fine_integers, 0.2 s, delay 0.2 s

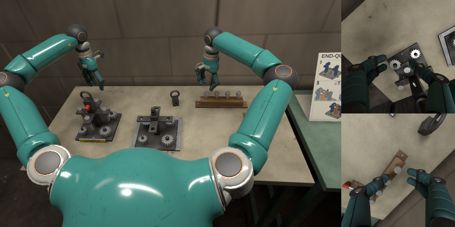R 598 -207 976, 6 5 -100, 77 63 8, 39, tips 0 -28 145, 12 27 147, -12 27 147. L 558 292 1016, 0 0 -100, -58 -81 0, 48, tips 0 33 145, 12 -32 147, -12 -32 147. Base. Camera -199 -137 1571, 71 10 -70, 7 -100 -7
59813,-20654,97623,13286,28065,1130,3852,0,-2835,14536,1152,2719,14666,-1152,2734,14697,55782,29184,101595,29916,-9567,3,4832,0,3316,14541,1151,-3230,14662,-1151,-3221,14674,0,0,0

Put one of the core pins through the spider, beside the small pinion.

59734,-20562,96586,13232,28073,1133,3319,0,-2335,14436,1152,2269,14567,-1152,2284,14597,55780,29208,101614,29915,-9567,6,4904,0,3303,14544,1151,-3255,14663,-1151,-3261,14674,-2,0,0
